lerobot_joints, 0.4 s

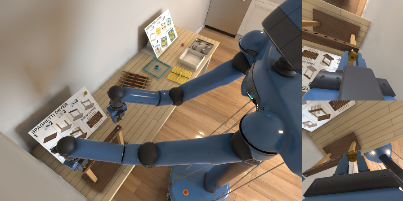R joints -28 54 61 0 -110 -119, 645 83 321, 8 4 -100, -55 -83 -8, 27. L joints 13 62 43 0 -104 158, 719 361 309, 0 0 -100, 16 99 0, 27. Torso joints 815. Base. Camera 356 560 1234, 13 -58 -81, -96 -26 4
{"right_j1.pos": -27.8, "right_j2.pos": 53.8, "right_j3.pos": 60.9, "right_j4.pos": 0.2, "right_j5.pos": -109.5, "right_j6.pos": -118.5, "right_grip.pos": 29, "left_j1.pos": 12.7, "left_j2.pos": 61.7, "left_j3.pos": 42.7, "left_j4.pos": -0.2, "left_j5.pos": -104.2, "left_j6.pos": 158.2, "left_grip.pos": 29, "t1.pos": 815.0, "forward.pos": 0.0, "left.pos": 0.0, "turn_left.pos": 0.0}

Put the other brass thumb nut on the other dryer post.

{"right_j1.pos": -29.0, "right_j2.pos": 56.7, "right_j3.pos": 55.9, "right_j4.pos": 0.0, "right_j5.pos": -109.5, "right_j6.pos": -134.5, "right_grip.pos": 0, "left_j1.pos": 12.7, "left_j2.pos": 61.7, "left_j3.pos": 42.8, "left_j4.pos": -0.2, "left_j5.pos": -104.2, "left_j6.pos": 158.2, "left_grip.pos": 0, "t1.pos": 815.1, "forward.pos": 0.0, "left.pos": 0.0, "turn_left.pos": 0.0}
